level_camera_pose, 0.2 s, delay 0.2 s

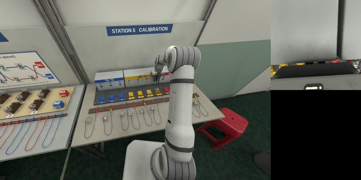R 195 565 669, -1 100 8, 98 0 18, 12. Base. Head 5 46. Camera 637, 0 72 69, 100 0 0
R549641417499600508598500518012 B500500500 E500500

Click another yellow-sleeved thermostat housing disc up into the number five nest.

R549639415498600509598500518022
